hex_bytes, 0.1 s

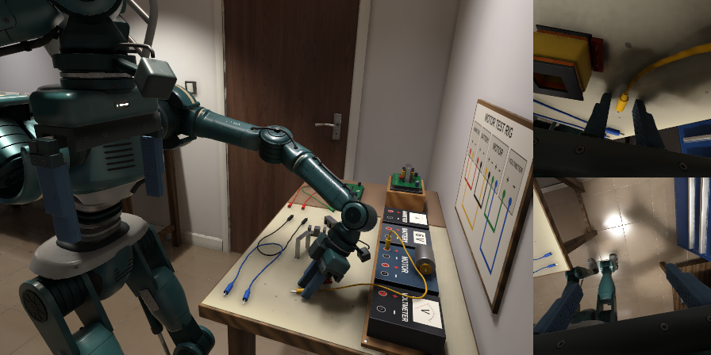R -159 143 326, 0 100 0, -36 0 -93, 110. L 94 485 637, -52 85 -4, 8 0 -100, 30. Base. Camera 500, 0 32 95, 100 -1 0

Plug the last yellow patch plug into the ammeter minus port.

8008008008008008000007F87FF7F57FA814807FFF800800800
